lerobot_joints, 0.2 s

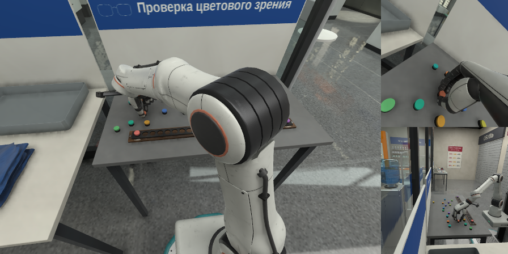R joints -33 15 99 -47 42 46, 640 307 27, 4 -1 -100, 100 1 4, 15, tips 22 47 176, 34 82 178, 9 84 177, -14 57 87, -30 56 78. Torso joints 318. Base. Camera 20 149 564, 67 -8 -73, -11 -99 0
{"j1.pos": -33.2, "j2.pos": 15.3, "j3.pos": 99.4, "j4.pos": -46.7, "j5.pos": 42.2, "j6.pos": 45.5, "grip.pos": 11, "thumb_x.pos": 21.7, "thumb_y.pos": 46.7, "thumb_z.pos": 176.2, "index_x.pos": 34.0, "index_y.pos": 81.8, "index_z.pos": 177.9, "middle_x.pos": 9.1, "middle_y.pos": 84.0, "middle_z.pos": 177.5, "ring_x.pos": -13.7, "ring_y.pos": 56.9, "ring_z.pos": 86.9, "little_x.pos": -29.5, "little_y.pos": 56.3, "little_z.pos": 78.0, "t1.pos": 318.4, "forward.pos": 0.0, "left.pos": 0.0, "turn_left.pos": 0.0}

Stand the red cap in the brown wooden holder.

{"j1.pos": -33.2, "j2.pos": 15.2, "j3.pos": 99.3, "j4.pos": -46.6, "j5.pos": 42.4, "j6.pos": 45.3, "grip.pos": 0, "thumb_x.pos": 22.5, "thumb_y.pos": 54.9, "thumb_z.pos": 173.7, "index_x.pos": 32.9, "index_y.pos": 76.3, "index_z.pos": 176.1, "middle_x.pos": 9.0, "middle_y.pos": 79.3, "middle_z.pos": 175.7, "ring_x.pos": -13.7, "ring_y.pos": 57.9, "ring_z.pos": 82.9, "little_x.pos": -29.5, "little_y.pos": 57.3, "little_z.pos": 75.0, "t1.pos": 318.4, "forward.pos": -0.2, "left.pos": 0.0, "turn_left.pos": 0.0}
